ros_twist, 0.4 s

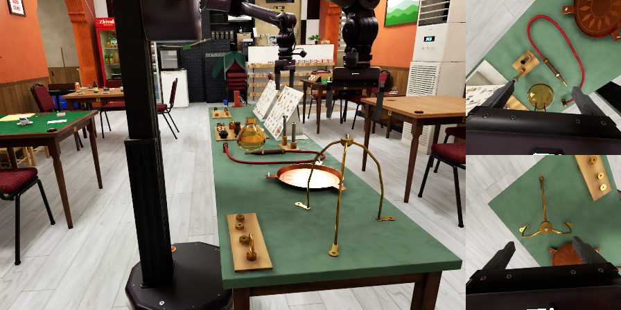R 534 -440 325, 0 0 -100, -88 47 0, 110. L 516 251 332, 0 0 -100, -71 -71 0, 110. Base. Camera 153 -1256 492, 7 95 -31, 100 -8 -3

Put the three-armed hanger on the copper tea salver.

right_twist: {linear: {x: -0.005, y: -0.002, z: -0.011}, angular: {x: 0.00, y: 0.00, z: 0.00}}
right_gripper: {position: 0.110}
left_twist: {linear: {x: -0.001, y: 0.000, z: 0.000}, angular: {x: 0.00, y: 0.00, z: 0.00}}
left_gripper: {position: 0.110}
cmd_vel: {linear: {x: 0.000, y: 0.000}, angular: {z: 0.000}}
